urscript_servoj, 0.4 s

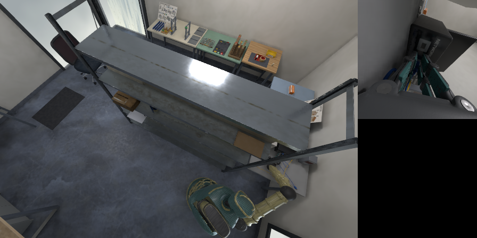R joints 127 1 12 95 5 55 76, 1014 -103 37, 100 6 -6, 6 2 100, 13. Torso joints 417. Base. Camera -221 441 1776, 26 33 -91, 80 -60 2
servoj([2.2210, 0.0139, 0.2172, 1.6652, 0.0858, 0.9520, 1.3278])
rq_move(225)
set_torso([0.417])
set_base([0.000, 0.000, 0.0000])

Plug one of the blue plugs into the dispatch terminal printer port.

servoj([2.2224, 0.0150, 0.2179, 1.6673, 0.0841, 0.9503, 1.3281])
rq_move(255)
set_base([0.000, 0.000, -0.0002])
